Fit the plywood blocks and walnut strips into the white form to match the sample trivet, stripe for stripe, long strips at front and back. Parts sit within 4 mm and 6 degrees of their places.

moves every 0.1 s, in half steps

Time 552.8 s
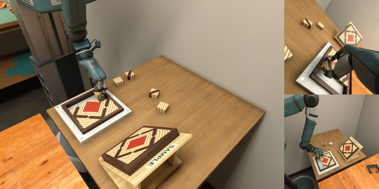C542 R456629403492600496564502423020t515522624i515571625m507544565e455492401

R493504494500500502500
R495506495
R498512498
R502516500
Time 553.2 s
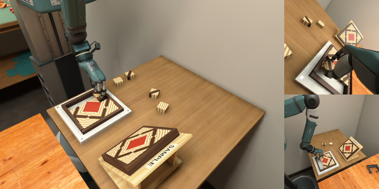C542 R455631403491600495564502423020t515522624i515571625m507544565e454494400

R502518502t500505499i500495499m500501499
R500518502t500502500i500498500m500501500
R500514500498500498500t500499500i500501500m500499500
R500504502488500491500t500497500i500503500m500499501
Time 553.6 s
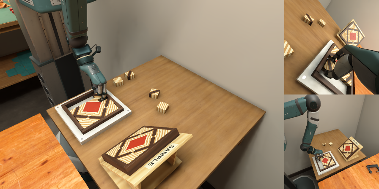C542 R455634403492600495564502423021t515522624i515572625m506544565e455498399

R497496504475500485500t500497500i500503500
R497492505469500481500
R497492504471500482500t500498500m500500503
R507496493480500486500m500500506
